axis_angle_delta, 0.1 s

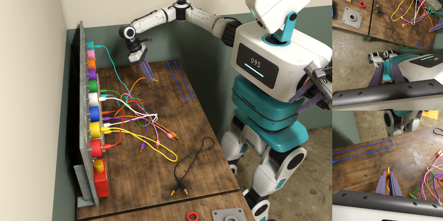R 351 -461 97, -30 26 -92, 66 75 0, 12. L 164 221 339, 3 -41 -91, 4 -91 41, 28. Base. Camera 896 660 953, -37 -66 -65, -87 49 0

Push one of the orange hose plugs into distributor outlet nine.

right position: 0.2 -0.4 0.7; rotation: 0.06 0.02 -1.00 13.5; gripper: 0.0
left position: 0.0 0.0 0.0; gripper: 2.9
base: 0.0 0.0 0.0
